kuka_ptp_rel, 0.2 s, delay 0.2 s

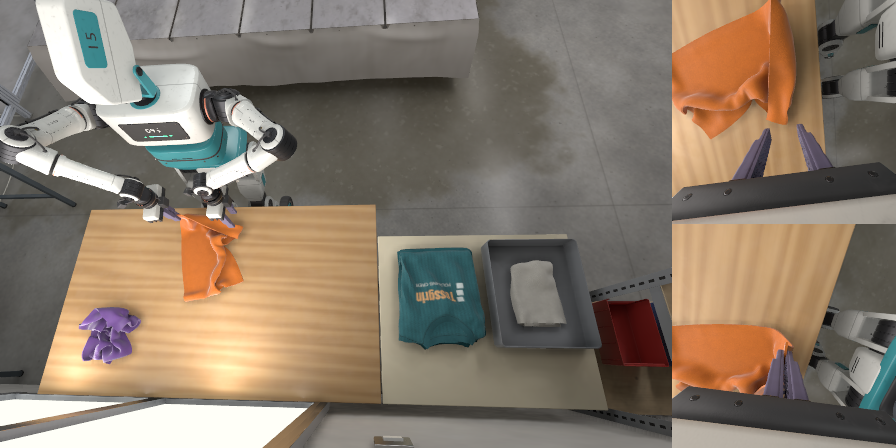R joints 128 8 -134 119 -61 41 167, 331 -48 113, -3 5 -100, -100 -9 3, 3. L joints 114 45 -123 131 -90 67 -8, 343 177 112, 5 0 -100, -100 0 -5, 48. Torso joints 378. Base. Camera 844 684 1316, -36 -8 -93, 0 100 -8

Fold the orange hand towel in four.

R: PTP_REL {A1 0.48, A2 0.64, A3 1.03, A4 0.21, A5 0.93, A6 1.04, A7 -1.07}
R: GRIP(0.0)
